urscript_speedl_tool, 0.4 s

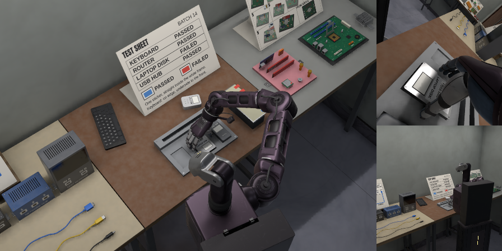R 23 1602 1034, 1 100 -4, -78 -1 -63, 81, tips 13 -8 104, 18 87 105, 3 88 105, -10 88 102, -23 84 88. Base. Camera 2430, -2 82 57, 100 2 0

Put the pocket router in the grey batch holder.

speedl(in_tool([0.002, 0.000, -0.051, 0.00, 0.00, 0.00]), a=5)
rq_move(1)
set_thumb([0.000, 0.000, 0.000])
set_index([0.000, 0.000, 0.000])
set_middle([0.000, 0.000, 0.000])
set_ring([0.000, 0.000, 0.000])
set_little([0.000, 0.000, 0.000])
set_base([0.000, 0.000, 0.000])
